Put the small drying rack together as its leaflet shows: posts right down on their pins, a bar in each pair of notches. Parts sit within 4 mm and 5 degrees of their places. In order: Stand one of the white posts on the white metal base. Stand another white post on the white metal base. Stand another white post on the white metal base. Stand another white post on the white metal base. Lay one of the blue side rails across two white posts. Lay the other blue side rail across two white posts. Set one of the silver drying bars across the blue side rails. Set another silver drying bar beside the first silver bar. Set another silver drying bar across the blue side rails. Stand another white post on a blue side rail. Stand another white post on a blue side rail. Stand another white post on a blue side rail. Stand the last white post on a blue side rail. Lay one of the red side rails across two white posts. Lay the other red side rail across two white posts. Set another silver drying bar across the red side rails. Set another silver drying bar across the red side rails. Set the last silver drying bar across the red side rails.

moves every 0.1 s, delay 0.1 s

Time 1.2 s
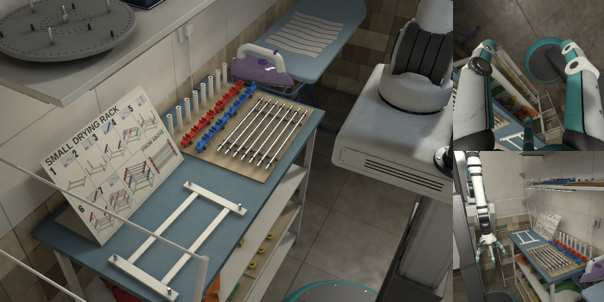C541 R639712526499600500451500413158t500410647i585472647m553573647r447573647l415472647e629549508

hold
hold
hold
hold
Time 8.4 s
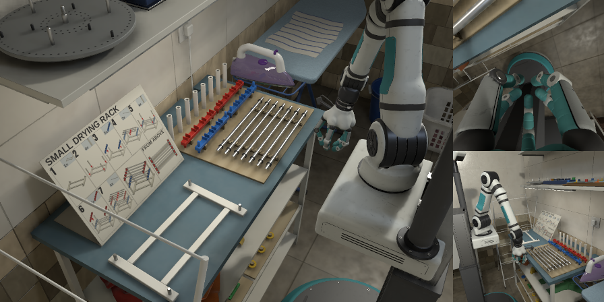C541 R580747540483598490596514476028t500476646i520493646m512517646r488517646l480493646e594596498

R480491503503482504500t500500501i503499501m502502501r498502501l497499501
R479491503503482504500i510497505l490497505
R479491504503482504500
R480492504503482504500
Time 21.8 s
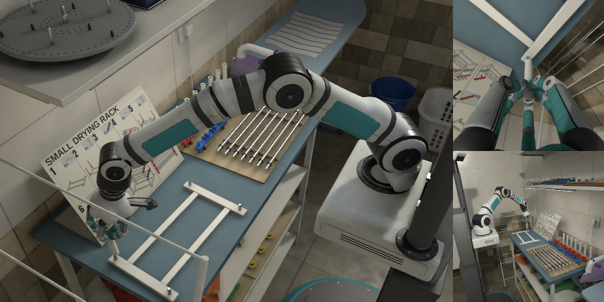C541 R418729430475597498427480435012t500487646i514496646m509511646r492511646l487495646e525624445

R503501502499500504500t501517489i476503485m482483484
R502501501500500504500
R501504501500500502500
R501506500
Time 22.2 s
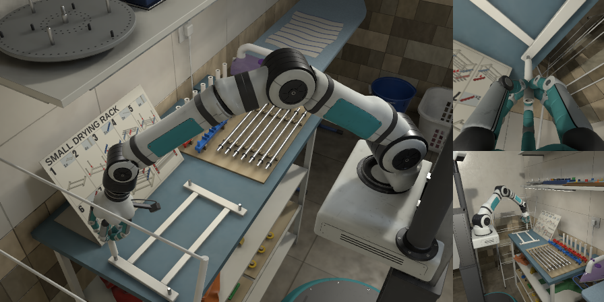C541 R418730431470595497428475435012t500487646i513496646m508511646r492512646l487495646e526622446

R501508500
R502508500
R502507501
R502507501
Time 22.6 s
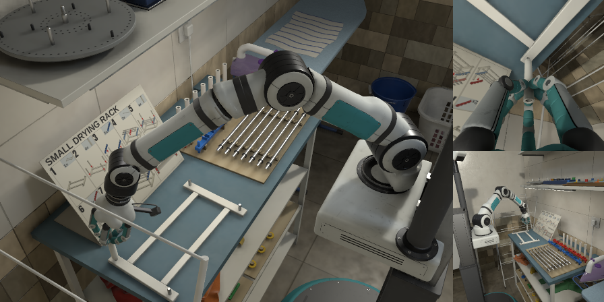C541 R418734431470595497428475435012t500487646i513496646m508511646r492512646l487495646e525624445

R501507501
R501505500
hold
hold
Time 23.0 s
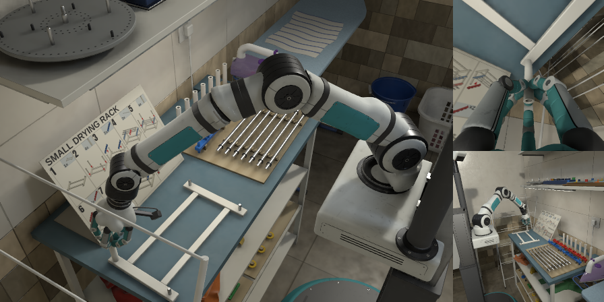C541 R418736431470595497428475435012t500487646i513496646m508511646r492512646l487496646e524625445

Rt500509495i488501493m491491492r507491494l511504493
R502499500t500499500i499500500m500499500r500499500l501500500
Ri501500500m500501500r500501500l499500500
Rm500501500r500501500
R501499501t500500499i500500499r500501499l500500499
Rt500499499i500499499m500501499l499500499
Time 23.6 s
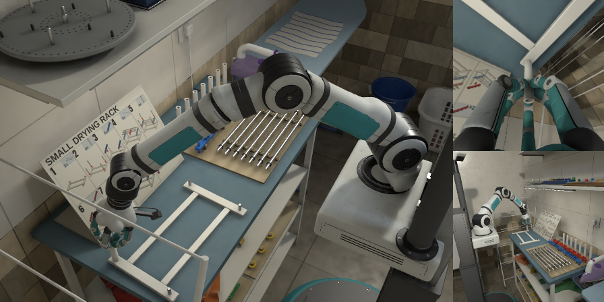C541 R418736431470595497428475435016t500485646i516496647m510513647r490513647l485495646e524625445

Rt500495499i504498499m503504499r497503499l496498499
Rt500491500i508496500m505507500r495507500l491497500
Rt500492501l492498501
R502497500t500496501i505498501m503504501r497504501l495499501
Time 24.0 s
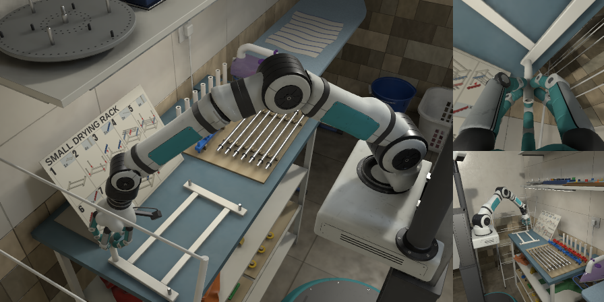C541 R418736431470595497428475435027t500479646i520493646m513517646r487517646l480493645e524625445

R502491500
R501485501
R502481503
R505478508
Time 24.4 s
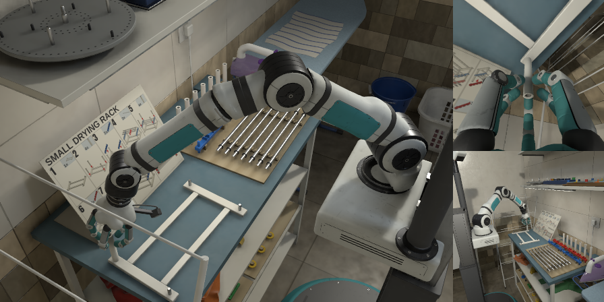C541 R418732431470595497428475435032t500476646i523492647m514520647r485520647l477493646e526622446

R511477522500501499500
R516478537500502499500
R520480545499502499500
R521482547499502498500
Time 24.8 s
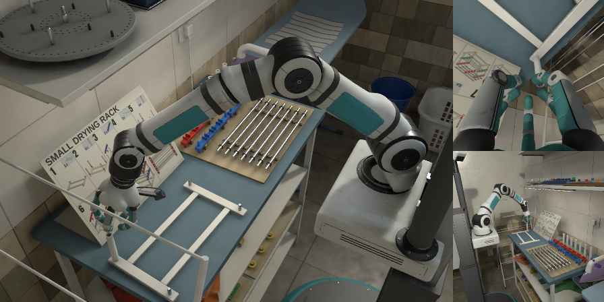C541 R423723443471596497426476437032t500476646i523492647m514520647r485520647l477493646e533614452

R521484548500502498500
R521486549500502498500
R521487550500503498500
R520489550
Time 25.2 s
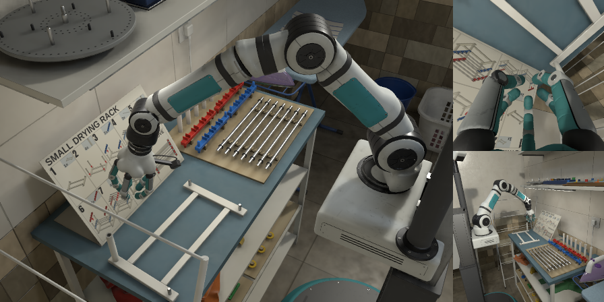C541 R432717464473596497424477439032t500476646i523492647m514520647r485520647l477493646e540607461

R519492551500502499500
R518494552500503498500
R518496552
R517497552501502499500
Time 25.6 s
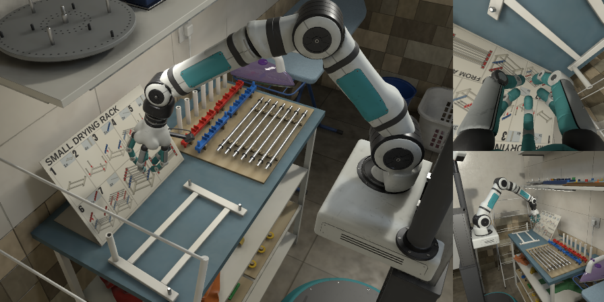C541 R440714487475597498421478442032t500476646i523492647m514520647r485520647l477493646e544605469

R516499552501503499500
R515501553500503498500
R513503553500502498500
R512504554501502499500
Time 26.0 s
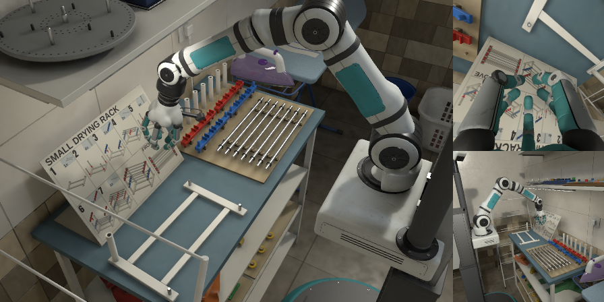C541 R446714510477597499419480445032t500476646i523492647m514520647r485520647l477493646e545606478

R510504554501502499500
R509504553501502499500
R507506553501502498500
R505507554501502498500
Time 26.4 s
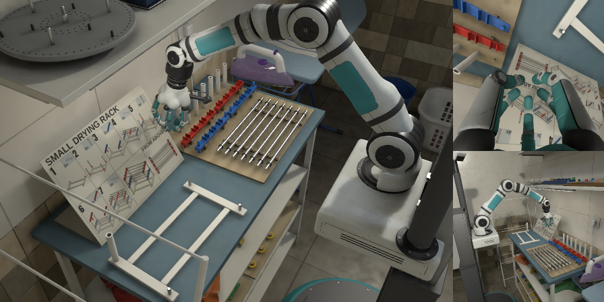C541 R450717533479598500417482447032t500476646i523492647m514520647r485520647l477493646e543613489

R503508554501503499500
R502508553501503499500
R502509550500502499500
R502511546500502499500
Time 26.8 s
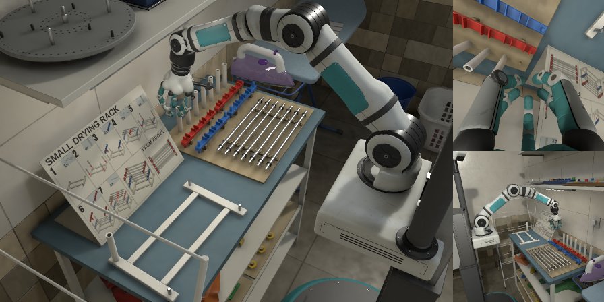C541 R451721557482598501415485450032t500476646i523492647m514520647r485520647l477493646e539625501

R502512536501502499500
R502511524
R501505511
R501500503
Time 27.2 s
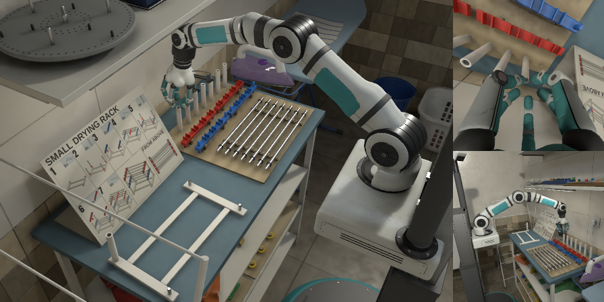C541 R452726571483599502414486452032t500476646i523492647m514520647r485520647l477493646e537634507

hold
hold
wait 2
R501500499
hold
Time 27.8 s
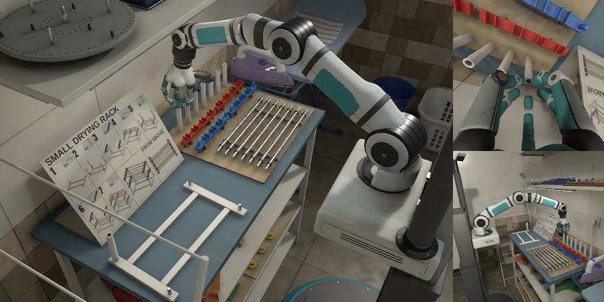C541 R451726571483598502414486452032t500476646i523492647m514520647r485520647l477493646e537634507

R501499499
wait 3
R502509500
R502519500
R501524500
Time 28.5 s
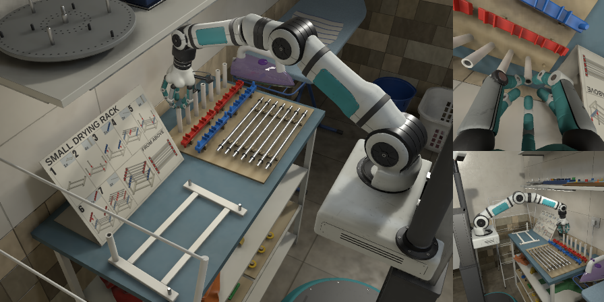C541 R452729571483599502414486452032t500476646i523492647m514520647r485520647l477493646e536636507

R501523500t500501500i499501500m499499500r501498500l501500500
R502520499t500505500i496502500m497496500r503496500l504501500
R501514500r503496500
R501506500t500505500i495502500m497496500r503496500l504501500
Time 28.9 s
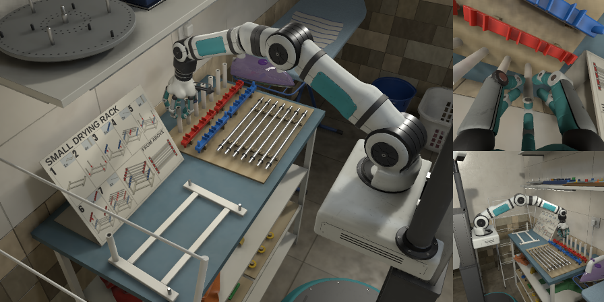C541 R452739571483599502414486452028t500479646i522493647m513518647r487518647l479493646e535640509

R501501500t500505500i495502500m497496500r503496500l504501500
Rt500504500i495501500m497496500r503496500l504501500
Rt500505500i495502500m497496500r504495500l504502500
Rt500505500i495502500m497495500r504495500l504502500
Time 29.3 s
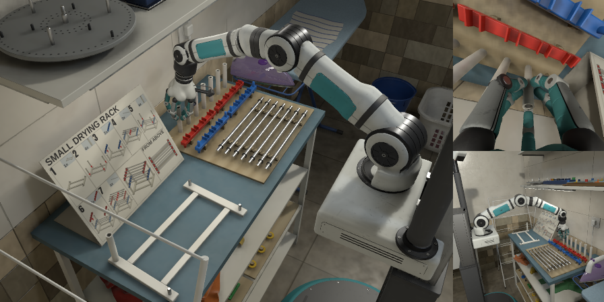C541 R452740571483598502414486452017t500484647i516495647m510514647r490514647l483494647e535640509

Rt500499500i495502500m499499499r501499499l505502500
R501498499t500499500i499500500l503501500
R501493499t500508496i490503494m493491494r507490493l509503495
R501486499t500515492i482506487m488483488r513483488l517505488
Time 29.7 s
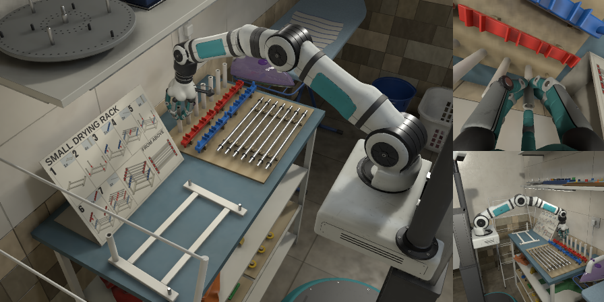C541 R452739571483599502414486452016t500484647i514496648m510513647r491513647l485495648e535639508

R502480498t500519489i475508482m484478483r516478483l523508483
R502478493r516478483
R504478477500500499500i477507484m484481484l521509485
R507480460i477506484
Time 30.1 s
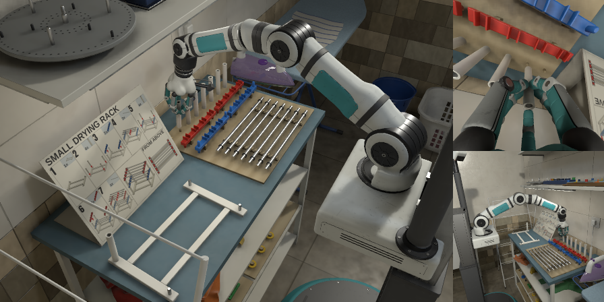C541 R452731569483598502413486452011t500487646i513497646m509510646r492511647l487495646e537632505

R509481451501499499500l520509485
R510483449
R509486449500499498500
R508487449
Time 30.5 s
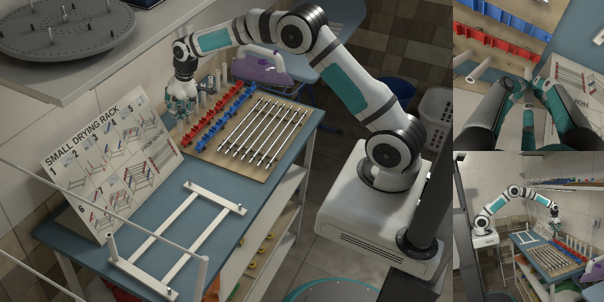C541 R455724547484599503414488451011t500487646i513496646m509511646r492511647l487495646e542616492

R507489448
R507490448500499499500
R506492447l519510486
R505494447499499499500
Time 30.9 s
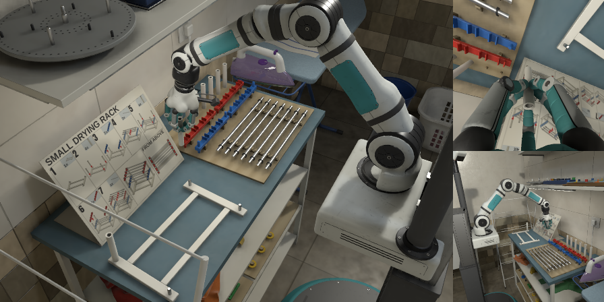C541 R458720524486599504414489450011t500487646i513496646m509511646r492511647l487495646e547606480

R504496447
R503498447
R502499447499499499500
R502500447i477505484m483481483r516479482
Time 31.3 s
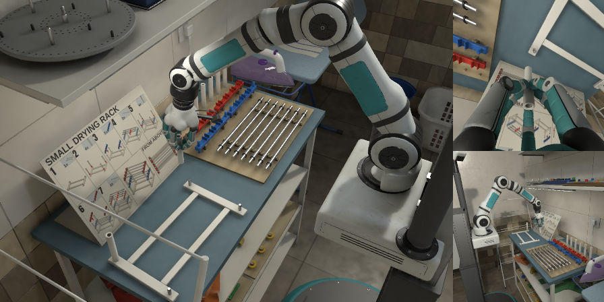C541 R459719500487599503414490449011t500487646i513496646m509511646r492511647l487495646e549601471

R501502448
R501503448
R500502447499499500500
R501503447
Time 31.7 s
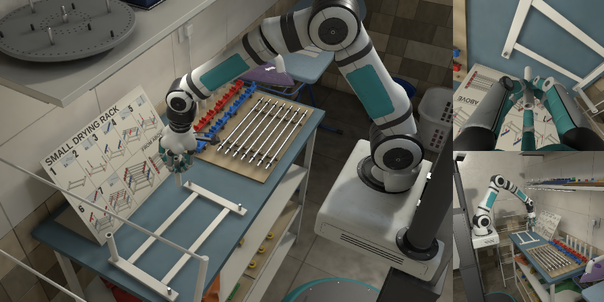C541 R459720477487599503415490449011t500487646i513496646m509511646r492511647l487495646e550600462

R501504447499499499500
R501505447
R501505448i477505485l518510487
R501505448
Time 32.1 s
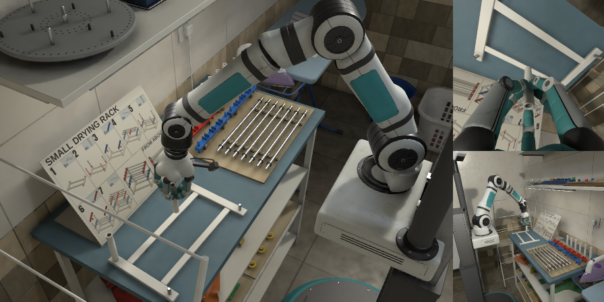C541 R458722453488599502415491448011t500487646i513496646m509511646r492511647l487495646e548600453

R500505448499499500500
R500506448
R501507447499499500500
R501507448m482482483r516478481
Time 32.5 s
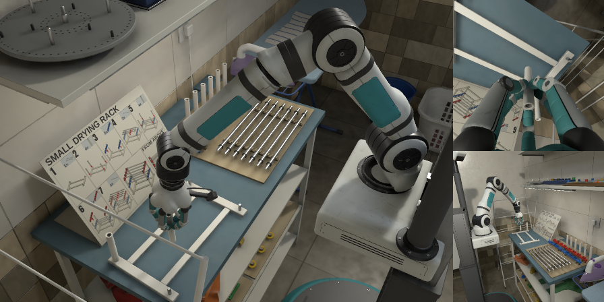C541 R458725430489599502416491447011t500487646i513496646m509511646r492511647l487495646e546603444

R501508451
R501508455499499500500
R501509465
R501508476
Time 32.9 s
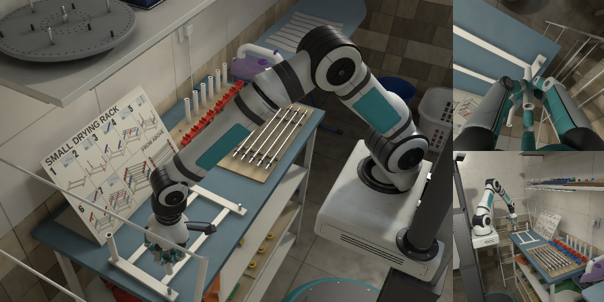C541 R457729409489599501416491446011t500487646i513496646m509511646r492511647l487495646e542608435

R501504488499500500500i478504485r517478481
hold
R502499501
hold
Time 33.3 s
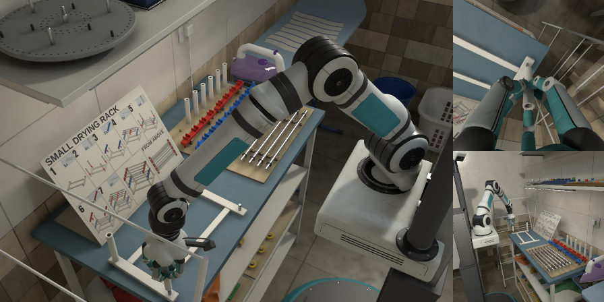C541 R457732404489599501416491446011t500487646i513496646m509511646r492511647l487495646e541609434

Rt500518489i478504486l517511488
hold
hold
R501498501
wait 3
R502501501
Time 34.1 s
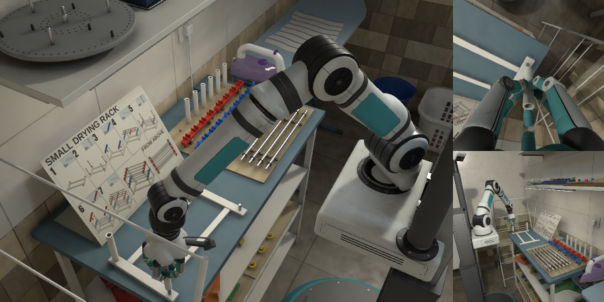C541 R457731404489599501416491446011t500487646i512496646m509511646r492511647l487496646e541609434

R503503502499500501500
R502504502
R501505501500500501500
R501507500
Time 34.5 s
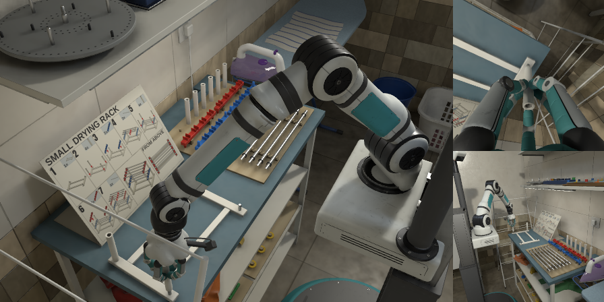C541 R457734405488599500416490446011t500487646i512496646m509511646r492511647l487496646e541609434

R502508500i479504486m481482482r517477480
R502508501
R502508501
R501507500
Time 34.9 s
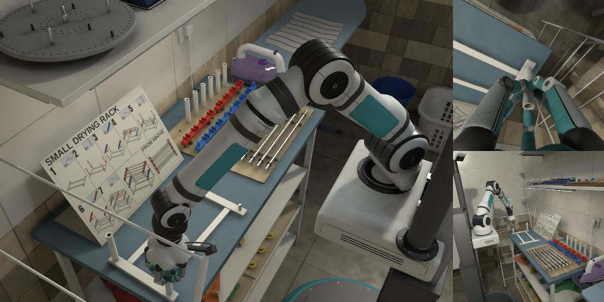C541 R458738405488599500416490446011t500487646i512496646m508511646r492511647l487496646e539611433

R501506500
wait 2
Rt500514492i484503491m486486488r514482486l513508492
Rt500505497i494501497m495495496r505494496l505503497
Rt500499500i501500500m500501500r500501500l499500500
R501500501
Rt500499500m500501500r500500499
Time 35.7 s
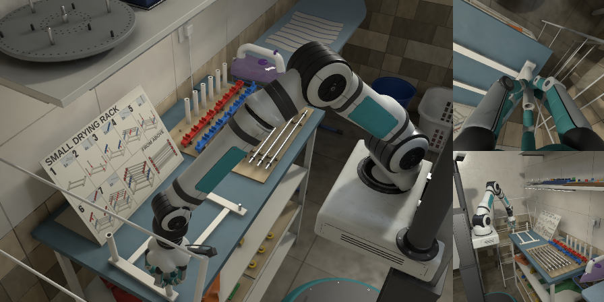C541 R458739405488599500416490446015t500485647i514496647m510512647r491513647l485495647e539612433

Ri500499499r500500499l499500499
R502499500t500497499i502499499m501502499r498502499l497499499
Rt500493500i507497500m504505500r496505500l493498500
Rt500490499i510496500m505508499r494508499l491497500
R501497501t500493500i507497500m504506500r496505500l494498500
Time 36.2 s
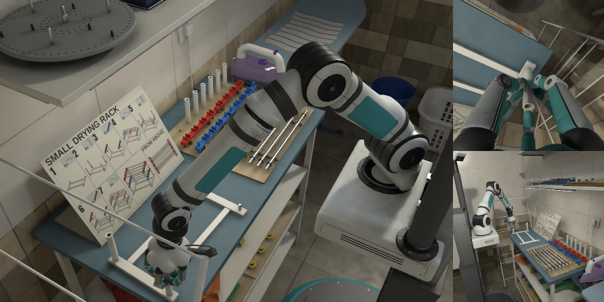C541 R458739405488599500416490446022t500481646i518494646m511515646r488516646l481494646e539612433

R501492501t500497500i504499500m502503500r498503500l497499500
R501487500l500500501
R502483500
R502481501
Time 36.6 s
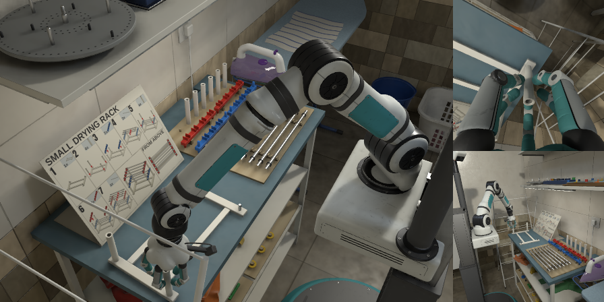C541 R458736405488599500416490446033t500476646i523493646m514520646r485520646l477492646e541610434

R501479506
R500478513
R499479527
R499481541500501500500
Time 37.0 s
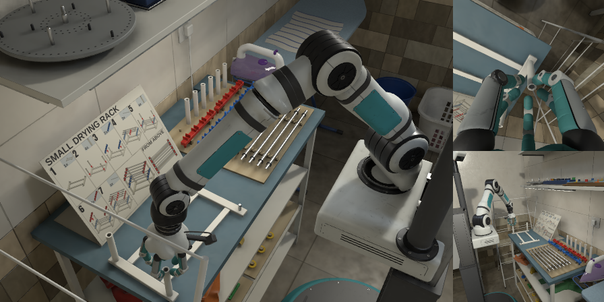C541 R457727409488599500416490446033t500476646i523493646m514520646r485520646l477492647e545605438

R499483549
R498484551500501501500
R498485551
R498486551
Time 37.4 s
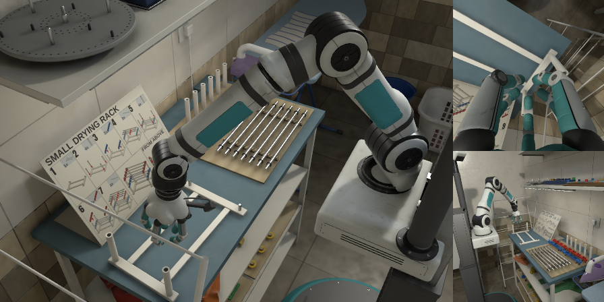C541 R456720430487599500416489447033t500476646i523493646m514520646r485520646l477492647e548601448

R499488552500501501500
R499490552
R499492552
R500493553
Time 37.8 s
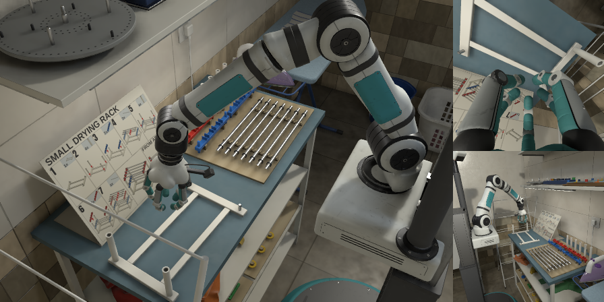C541 R455715453486599499416488448033t500476646i523493646m514520646r485520646l477492647e551599456

R501495553501501501500
R501497553
R501499553
R502501553500501500500
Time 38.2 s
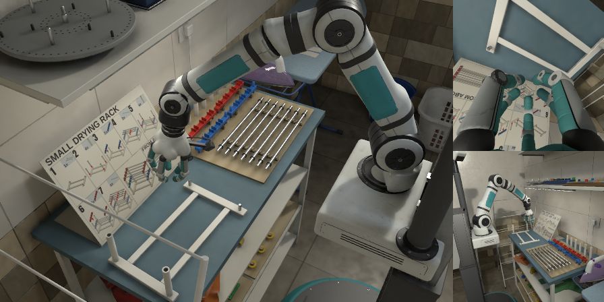C541 R455714476485599500415487449033t500476646i523493646m514520646r485520646l477492647e550599464

R503502553
R503503553
R503503553501501501500
R503504553
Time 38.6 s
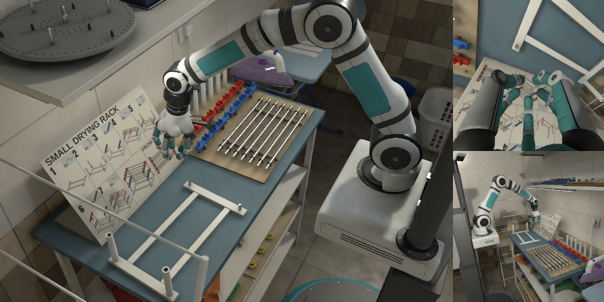C541 R455715500485599499415487449033t500476646i523493646m514520646r485520646l477492647e548602473

R503504553
R503504552
R503504552501501501500
R503503553
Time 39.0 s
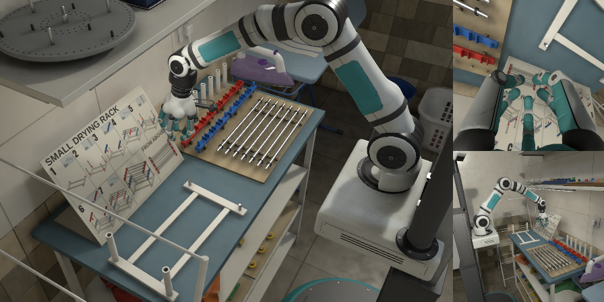C541 R456718523485599500414487450033t500476646i523493646m514520646r485520646l477492647e546608483

R503503553
R503504553
R503504553501501501500
R503504553
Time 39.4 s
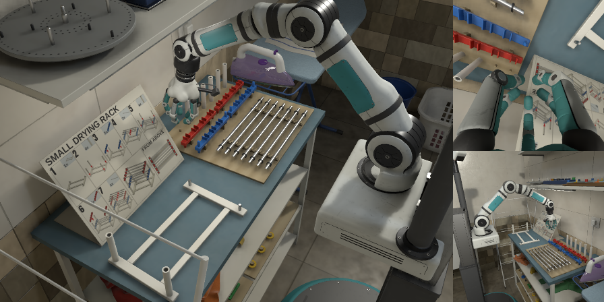C541 R457720546484599500414486451033t500476646i523493646m514520646r485520646l477492647e543616495

R503504552
R503505552501501500500
R502506550
R502507545501501501500
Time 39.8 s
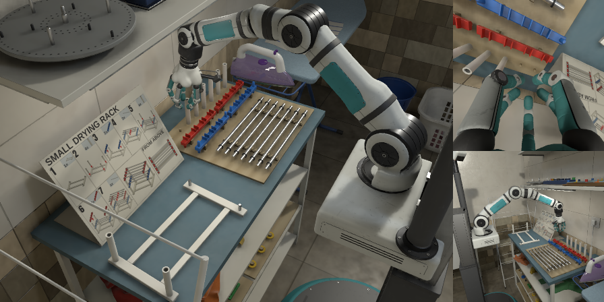C541 R458722570484599501414487452033t500476646i523493646m514520646r485520646l477492647e541629507

R502508534
R502508523
R501505511
R501501503
